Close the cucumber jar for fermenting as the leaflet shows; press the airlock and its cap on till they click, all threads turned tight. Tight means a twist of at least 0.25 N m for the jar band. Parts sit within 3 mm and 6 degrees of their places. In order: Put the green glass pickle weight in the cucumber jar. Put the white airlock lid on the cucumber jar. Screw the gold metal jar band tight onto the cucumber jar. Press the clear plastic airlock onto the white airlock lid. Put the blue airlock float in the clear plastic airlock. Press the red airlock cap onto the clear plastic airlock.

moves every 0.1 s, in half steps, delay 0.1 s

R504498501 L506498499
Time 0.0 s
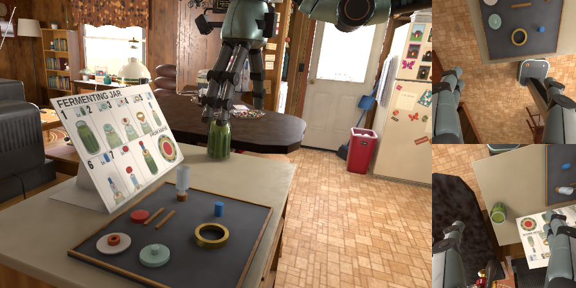C518 R524500498500600500449500414126t500425646i512574647m488574647e598469481 L512521361500600500551500586126t500575645i512426647m488426647e569466305

B505499496
B516497485
B529494472
B538491463
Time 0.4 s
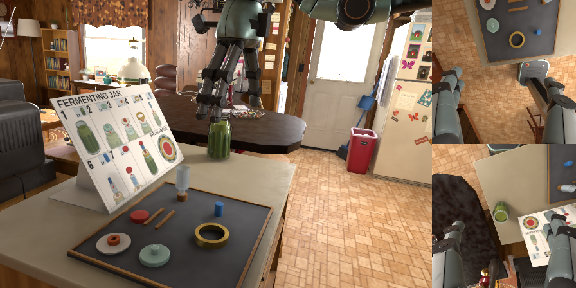C518 R525499503500600501447500415126t500425646i512574647m488574647e597469484 L509521366500600501553500585126t500575645i512426647m488426647e565467308

B540490461
B534492467
B522495479
hold
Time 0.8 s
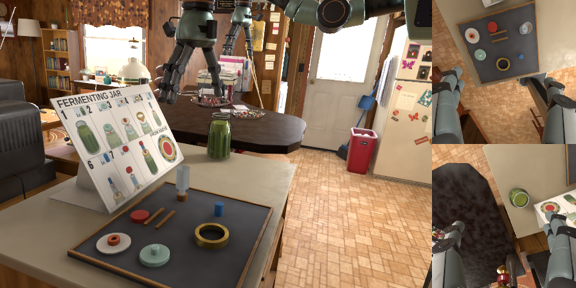C518 R521502534501600499438500422126t500425646i512574647m488574647e593469504 L490522400501600499562500578126t500575645i512426647m488426647e540467333

hold
hold
hold
hold
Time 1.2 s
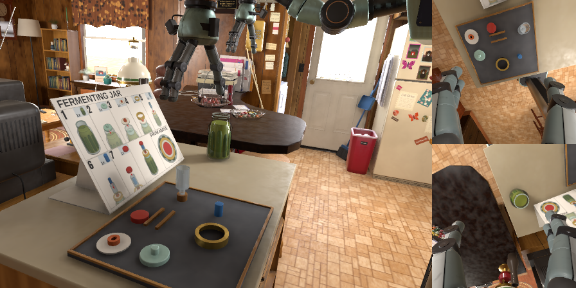C518 R525499527499600501438500422126t500425646i512574647m488574647e594469503 L494521394500600500562500578126t500575645i512426647m488426647e540465333

hold
hold
hold
hold
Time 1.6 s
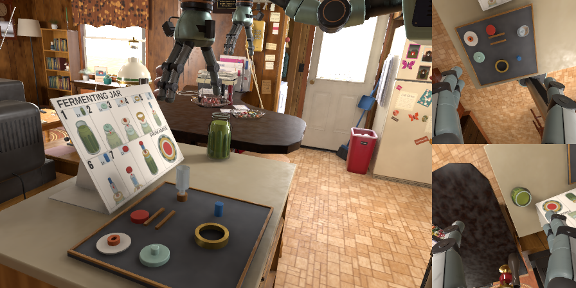C518 R522501532501600500438500422126t500425646i512574647m488574647e594469504 L491522398501600500562500578126t500575645i512426647m488426647e540468334

hold
R508500496 L508500493
R504514505e498506506 L504512501e501532506
R501532508e498524506 L502530504e499544504
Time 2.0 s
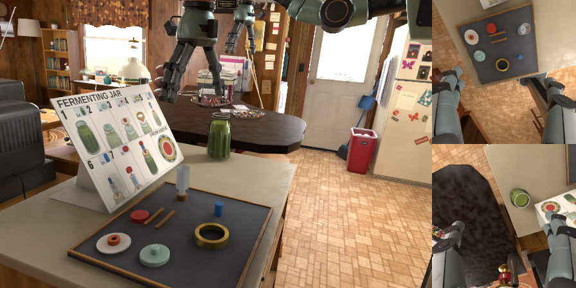C518 R524500530500600500438500422126t500425646i512574647m488574647e593469503 L493522396500600500562500578126t500575645i512426647m488426647e540467333

R501546506e499540502 L502542504e500552503
R503548502e500542500 L503546500e500554503
R507546498e500542500 L505546496e502554504
R506538495e499536502 L506538495e500548503
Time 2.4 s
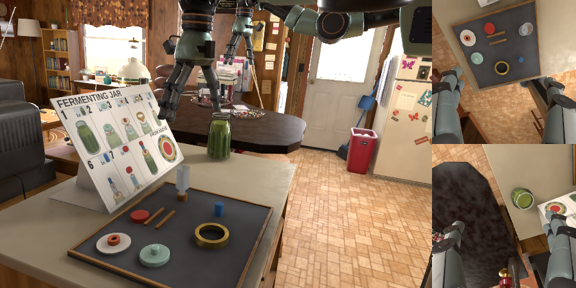C518 R523511531500600500438500422126t500425646i512574647m488574647e594477504 L492532397501600500562500578126t500575645i512426647m488426647e541476334

R505520496e498524503 L507522498e497534500
L506506499
R505500504
hold
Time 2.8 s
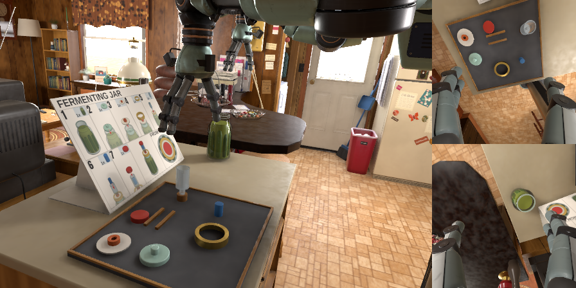C518 R523515531500600500438500422126t500425646i512574647m488574647e593484504 L492536397500600500562500578126t500575645i512426647m488426647e540482334

hold
hold
R504498498
L506500502503500500500
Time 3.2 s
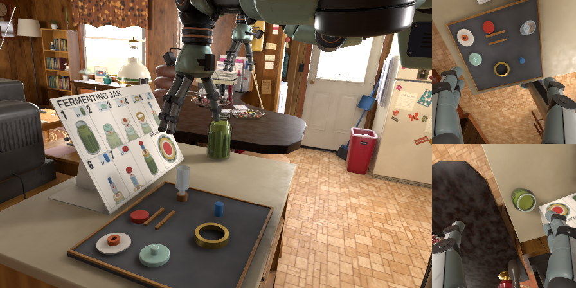C518 R523515531500600500438500422126t500425646i512574647m488574647e594484504 L492536397500600500562500578126t500575645i512426647m488426647e540482334

L509502511507498498500
L512504521512496497500
L515506531519492494500
L516508539523490492500
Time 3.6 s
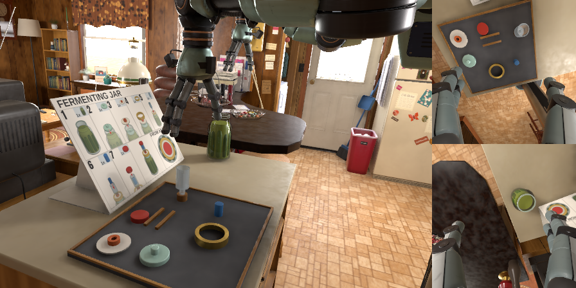C518 R523515531500600500438500422126t500425646i512574647m488574647e593484504 L493537401503600507560493579126t500575645i512426647m488426647e541482334

L518508550528488488500
L521506560535484486500
L520502567539480484500
L517494572543476482500
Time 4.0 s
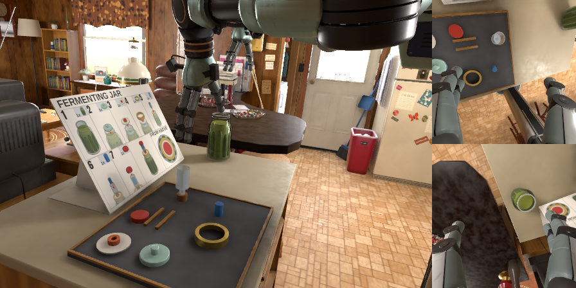C518 R523515531500600500438500422126t500425646i512574647m488574647e593484504 L497539415511594534547465581126t500575645i512426647m488426647e542486334

L513486577545470479500
L509480576548466475500
L500472574551460471500
L488464568552456469500
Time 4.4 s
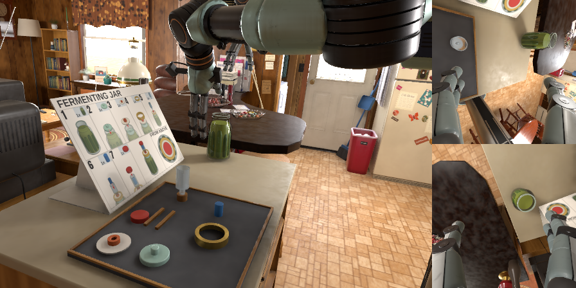C518 R523515531500600500438500422126t500425646i512574647m488574647e593484504 L499536431514577563523436573126t500575645i512426647m488426647e543489334

L475460558552450466500
L461458546551444461500
L448460531551442458500
L433464513549440457500
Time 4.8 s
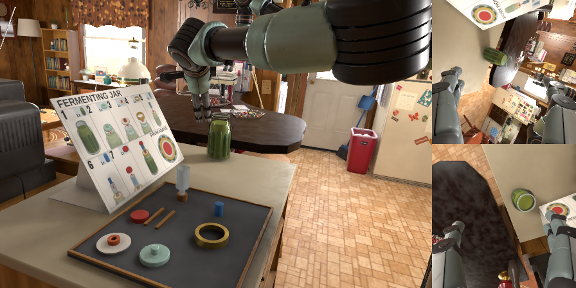C518 R523515531500600500438500422126t500425646i512574647m488574647e593484504 L491527443501545590477413544126t500575645i512426647m488426647e546493334

L424474496547436453500
L419488478543434452500
L424500464539438450500
L434508454535442449500
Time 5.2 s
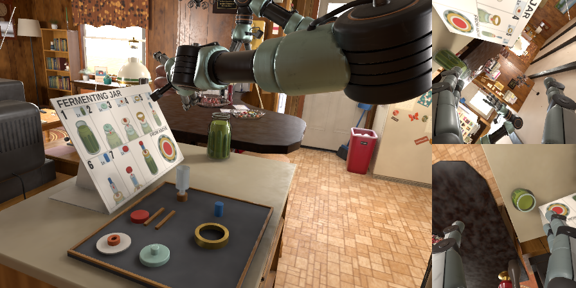C518 R523515531500600500438500422126t500425646i512574647m488574647e593484504 L472523441467519593436423493126t500575645i512426647m488426647e549497334

L448516449530448452500
L456526445527452453500
L463538443523454452500
L471544442519456454500
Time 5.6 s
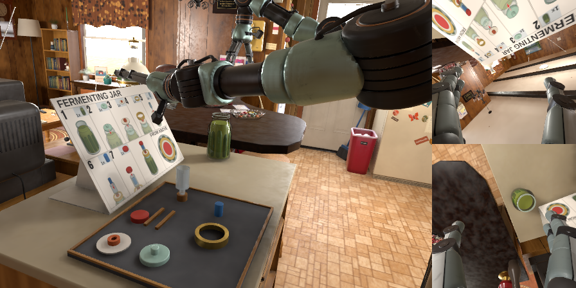C518 R523515531500600500438500422126t500425646i512574647m488574647e593484504 L458529428438519576424461448126t500575645i512426647m488426647e552498332

L480550439516456455500
L491554441515460456500
L500554446512464459500
L505554449508468462500
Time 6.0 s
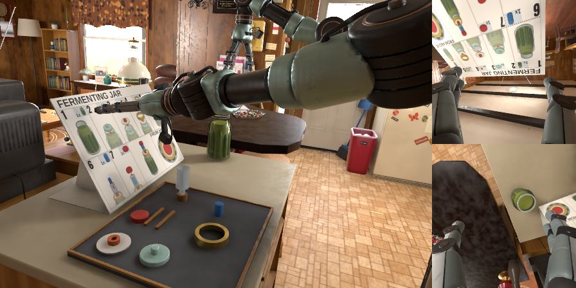C518 R523515531500600500438500422126t500425646i512574647m488574647e593484504 L454542416426534558436492424126t500575645i512426647m488426647e553498330

L510550453506472465500
L514546458505474469500
L515538466503478475500
L517530473503482480500
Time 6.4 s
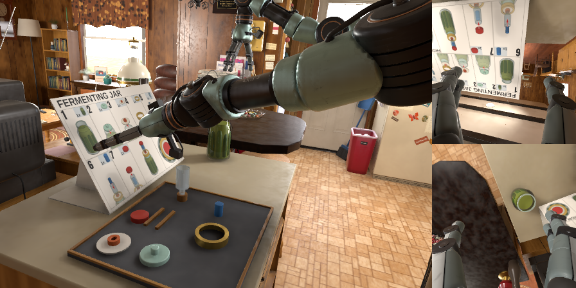C518 R523515531500600500438500422126t500425646i512574647m488574647e593484504 L455552407426548547451508413126t500575645i512426647m488426647e554497330

L515522479502486484500
L513514485501492488500
L510508490500496493500
hold
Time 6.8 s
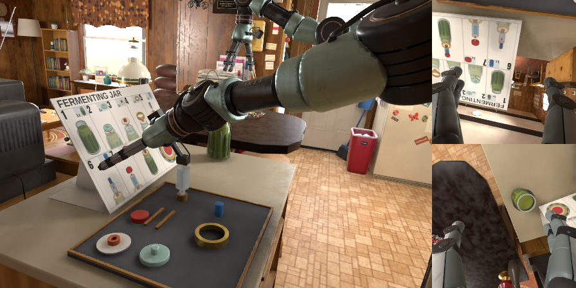C518 R523515531500600500438500422126t500425646i512574647m488574647e593484504 L457558403428556541459514410126t500575645i512426647m488426647e554496329

hold
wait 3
L507492500
L509492501
hold
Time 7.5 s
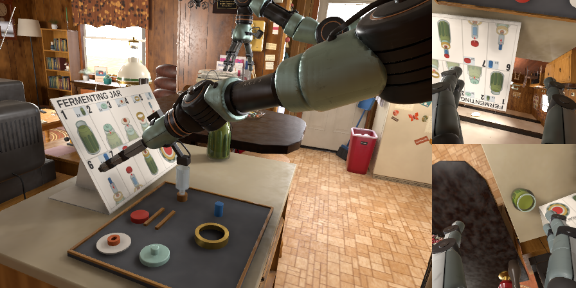C518 R523515531500600500438500422126t500425646i512574647m488574647e593484504 L457558403428556541460514409126t500575645i512426647m488426647e554496329

hold
R506506499495506504500t500503500i500497500m500497500 L509498492498496496500t500497500i500503500m500503500
R507518500488512506500t500505500i500495500m500495500 L513504485495490489500t500488500i500512500m500512500
R510536500475522511500 L520512473494480478500t500488500i500512500m500512500
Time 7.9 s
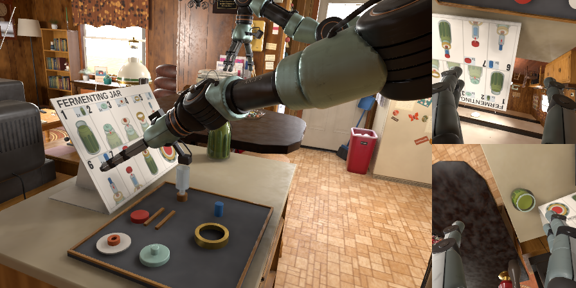C518 R523516531499600499437499423126t500426646i512573647m488573647e594485504 L458558402428557539461514409126t500574646i512427647m488427647e554494328

R513550499464532516500t500504500i500496500m500496500 L527522460492472470500t500490500i500511500m500511500
R517568497455542521500t500504500i500497500m500496500 L535528449494460461500t500493500i500511500m500511500
R519578494447548525500t500503501i500497501m500497501 L539532440496448455500t500494500i500511500m500511500
R522582494442554525500t500513503i500490502m500490502 L540532435499442450500t500494500i500511500m500511500
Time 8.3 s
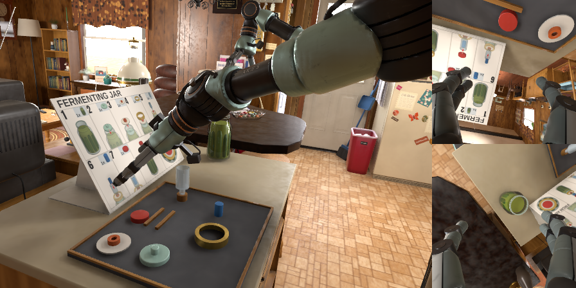C518 R525529529481594472421469448117t500433646i512567647m488566647e604503510 L464564392438576519490516402099t500560646i512443647m488443647e551490328

R522580494442556522500t500502500i500498500m500498500 L539534437505438449500t500494500i500511500m500511500
R521576491443558520500t500510501i500492501m500491501 L537532440508438452500t500493500i500511500m500511500
R520570490445556517500t500497499i500501499m500502499 L533530445510440453500t500492500i500511500m500511500
R521568488445558511500t500494499i500504499m500505499 L531528448510438455500t500491500i500512500m500512500
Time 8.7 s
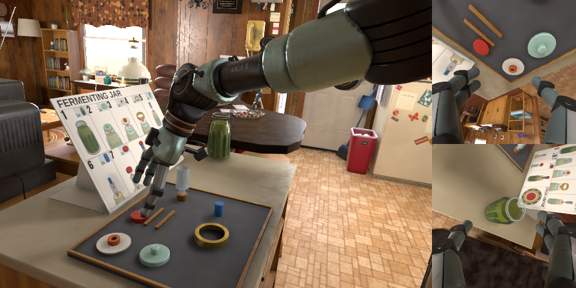C518 R528544528454575452416446495105t500439647i512561648m488561648e618518511 L471572380462593501534515407081t500554646i512455647m488455647e550492330

R520564490441558509500t500493498 L530528452511438458500t500491500i500512500m500512500
R521562491441558506500i500504499m500504499 L528528458509448467500t500491500i500512500m500512500
R521558491442558505500 L522526467506458475500t500492500i500512500m500512500
R520552490442556505500 L514524481503474485500t500489500i500512500m500512500
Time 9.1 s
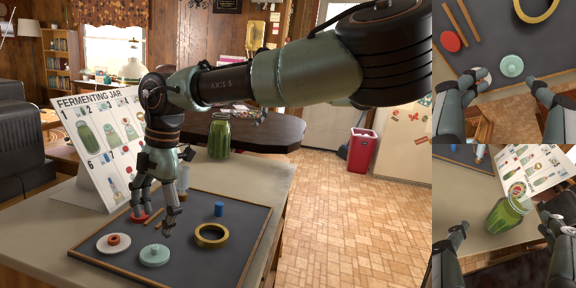C518 R531558525428550451431451553114t500434646i512565647m488565647e636532505 L477579370493600499574505432057t500543646i512468647m488468647e549499334

R517552490440556503500t500499500 L509524492502488494500t500488500i500506500m500506500
R516546492443552503500 L505520496t500488499i500505499m500505499
R513536492452544502500 L501512498t500487499
R510524493464530501500 Lt500493498i500507498m500507498
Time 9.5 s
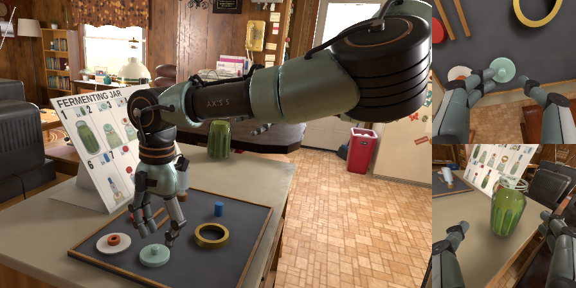C518 R534569524410530468462482591115t500433646i512565647m488565647e649539494 L479584367500600500582500442035t500530646i512478647m488478647e550503337

R508514496479518502500 Lt500497500i500501500m500501500
R506506499490510500500 Lt500496499i500503500m500503500
R503500500 Lt500487496i500508498m500508498
Lt500499500i500500501m500500501
